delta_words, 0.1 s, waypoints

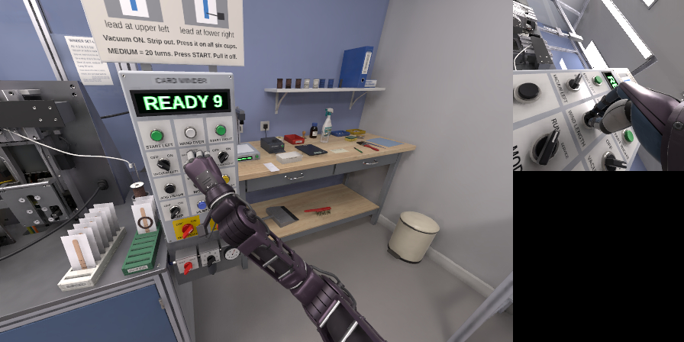R -155 179 423, -35 0 94, -47 -86 -18, 4, tips 12 30 105, 18 46 106, 3 48 106, -11 40 103, -23 41 92. Base. Head -20 26. Camera 496, 0 44 90, 100 0 0

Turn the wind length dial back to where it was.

R right 0 open 11t500493500i500509500m500507500r500509500l500507500 B500501500 E502501
